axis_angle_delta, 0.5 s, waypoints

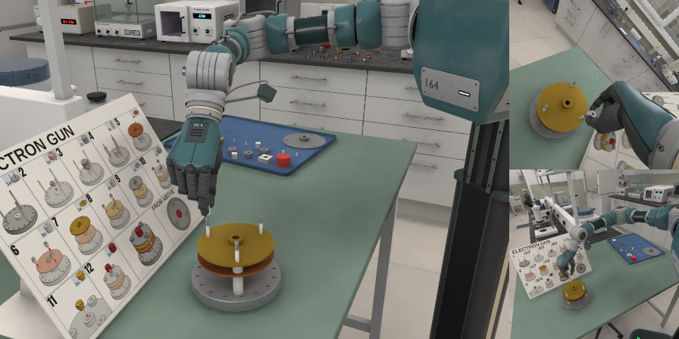R 565 -35 143, 0 1 -100, 61 79 1, 2, tips 16 34 124, 16 59 126, 7 44 66, -10 42 59, -21 40 53. Base. Camera 805 635 523, -40 -82 -41, -90 44 -1

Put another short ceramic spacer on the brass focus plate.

position: -0.2 0.3 -0.9; gripper: 0.0; thumb: -0.1 0.5 -0.2; index: 0.1 -0.5 -0.1; middle: 0.0 0.0 0.0; ring: 0.0 0.0 0.0; little: 0.0 0.0 0.1
base: 0.0 0.0 0.0
